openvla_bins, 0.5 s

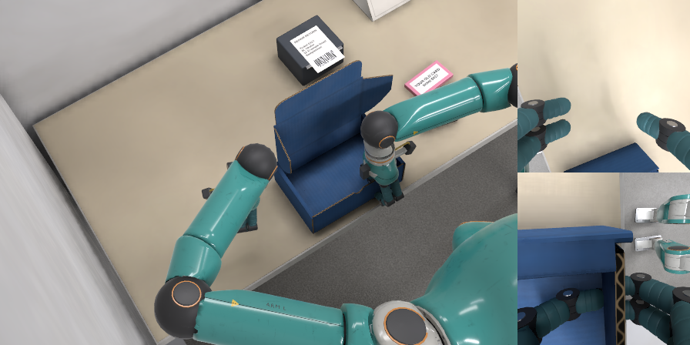R 265 44 1670, 14 54 83, 50 68 -53, 0, tips 0 -7 128, 12 8 129, -12 8 129. L -46 65 1544, -18 34 92, -22 -93 30, 60, tips 0 39 137, 12 -38 138, -12 -39 138. Base. Camera 2315, -9 -47 -88

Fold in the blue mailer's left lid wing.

127 126 125 128 128 128 6 128 115 136 128 140 134 128 140 134 127 124 132 118 192 105 122 128 128 128 128 128 128 128 128 128 128 128 128
